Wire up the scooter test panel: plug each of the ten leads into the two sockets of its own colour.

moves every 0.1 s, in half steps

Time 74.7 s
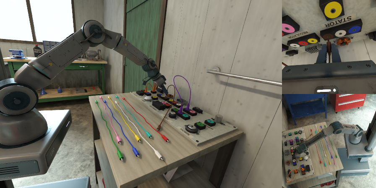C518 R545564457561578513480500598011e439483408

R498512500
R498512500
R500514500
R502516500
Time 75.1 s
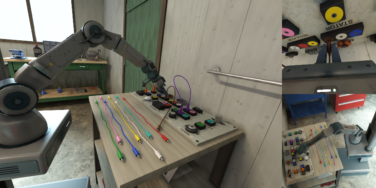C518 R545566457562577513480500598011e438484409

R502520500
R502524500
R502530500
R502532500
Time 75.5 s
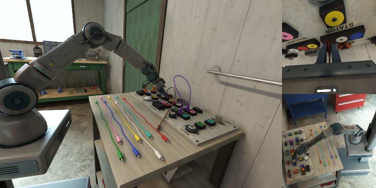C518 R545568457563577513480499598011e439485410

hold
hold
R500516500
R500506500
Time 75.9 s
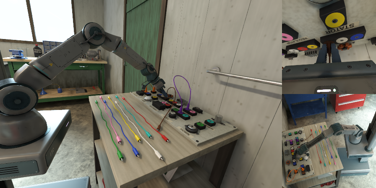C518 R545569457564576513480500598011e438485411

R500498500
R500490498
hold
hold
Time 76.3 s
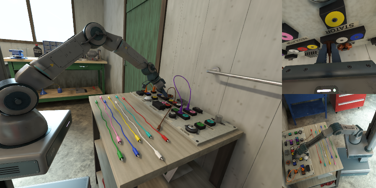C518 R545569457562578513480500598011e439485410

R500490500500500498510
R500490500500500498507
hold
hold
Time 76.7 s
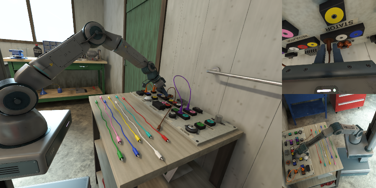C518 R545567457562577513480500598018e439485409

R496502499
R489488496
R479472494
R471454493
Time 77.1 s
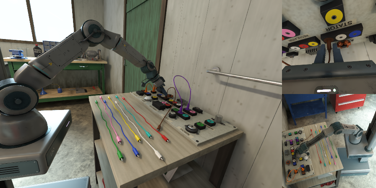C518 R544566457562577513480500598018e437482409

R467444494498498500500
R469438494495496505500
R471436493490492512500
R474436485484488519500
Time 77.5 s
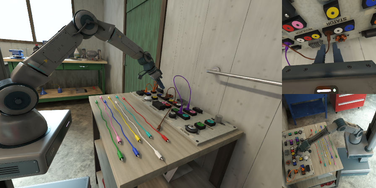C518 R536552455559580512477502597018e432475404

R471440478479484525500
R474454463477482526500
R479472447476482528500
R486490434476482528500
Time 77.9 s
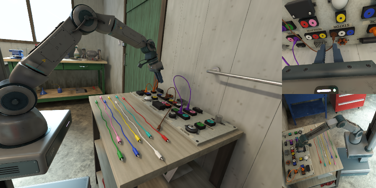C518 R531543448543590504465512593018e434472397

R490504431476482528500
R492512431477484526500
R494514432477484526500
R492514431476482528500
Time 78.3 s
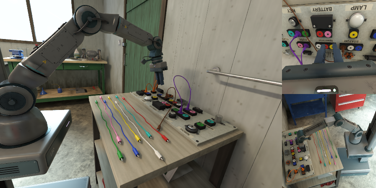C518 R529544436527596495453518586018e440474393

R495516430476482528500
R495514430477484526500
R493514429477484526500
R493514429477482526500
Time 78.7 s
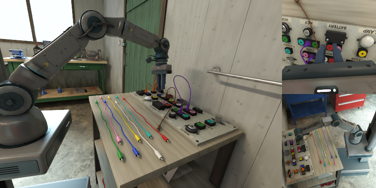C518 R528547421509598481439521577018e446478391

R494514432476482528500
R494514432476484528500
R494516432477484526500
R493516429475482526500
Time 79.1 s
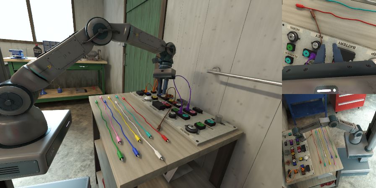C518 R526550407493593465426518565018e452484390

R492518431475482526500
R494524434477482526500
R494528434477484526500
R494532436476484528500
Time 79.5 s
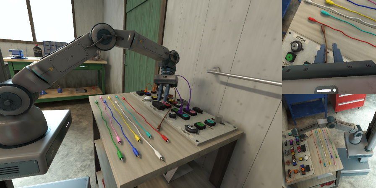C518 R525555391480582447415512551018e456489390

R495534440477482526500
R495540442477484524500
R494540446480486523500
R496536457487490516500
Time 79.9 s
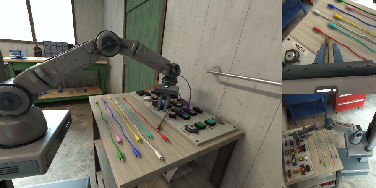C518 R523563379473568432408503539018e460495390

R498526469495494507500
R497512483498498502500
hold
hold
